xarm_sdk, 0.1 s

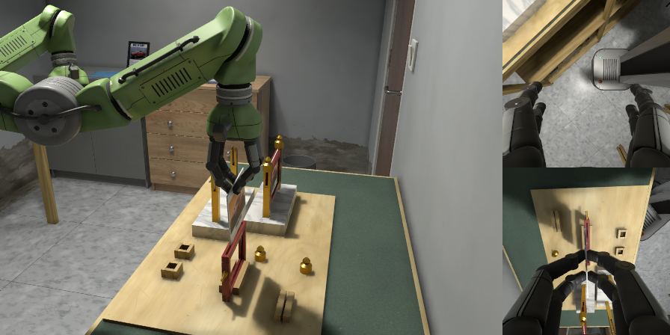R 446 -397 226, 3 2 -100, -66 75 0, 0, tips 19 -6 146, 18 6 146, -18 7 146, -18 -6 146. L 307 128 222, -1 -30 -95, -100 2 0, 126, tips 18 74 147, 18 -74 147, -18 -74 147, -18 74 147. Base. Camera 58 -990 549, 54 75 -38, 82 -58 1
right.set_servo_cartesian([445.5, -396.6, 226.4, -179.8, 2.0, -138.3])
right.set_gripper_position(0)
right.move_thumb(18.6, -6.3, 146.1)
right.move_index(18.4, 6.2, 146.5)
right.move_middle(-18.4, 6.8, 145.8)
right.move_ring(-18.4, -5.8, 146.0)
left.set_servo_cartesian([306.6, 127.8, 221.9, 179.8, -17.3, -91.3])
left.set_gripper_position(850)
left.move_thumb(18.4, 74.0, 146.6)
left.move_index(18.4, -74.1, 146.5)
left.move_middle(-18.4, -74.1, 146.5)
left.move_ring(-18.4, 74.1, 146.5)
base.move(0.0, 0.0, 0.0)

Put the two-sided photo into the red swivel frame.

right.set_servo_cartesian([444.0, -392.7, 212.6, -180.2, 2.0, -138.3])
right.move_thumb(18.6, 5.7, 140.0)
right.move_index(18.4, -13.7, 136.1)
right.move_middle(-18.4, -11.1, 136.6)
right.move_ring(-18.4, 13.1, 135.8)
left.set_servo_cartesian([306.4, 127.9, 222.0, 179.8, -17.2, -91.3])
base.move(-0.1, 0.1, 0.0)
